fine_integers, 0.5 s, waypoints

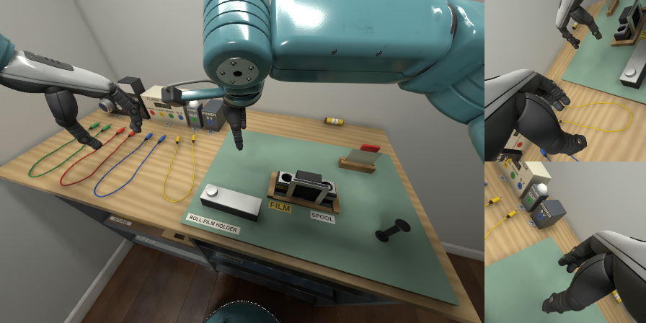R 508 18 152, 1 -7 -100, 100 5 1, 57, tips 14 10 127, 23 83 129, 4 82 128. L 443 246 196, 0 0 -100, -75 66 0, 53, tips 15 -13 124, 21 -81 125, 4 -81 126. Base. Head 2 48. Camera 207 2 384, 67 2 -74, 3 -100 0
50813,1827,15234,21238,22310,-684,5698,1426,1036,12659,2317,8280,12924,382,8189,12780,44332,24560,19552,12866,-28631,-1,5339,1478,-1271,12417,2106,-8091,12511,425,-8130,12553,0,0,0,269,8321

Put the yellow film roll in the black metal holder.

58814,-12490,14221,13449,24545,-2543,8438,1519,-361,12452,2110,9828,12526,382,9689,12580,44383,24549,19507,12864,-28625,-18,5355,1478,-1245,12417,2102,-8112,12512,425,-8152,12482,-2,2,-2,296,8320
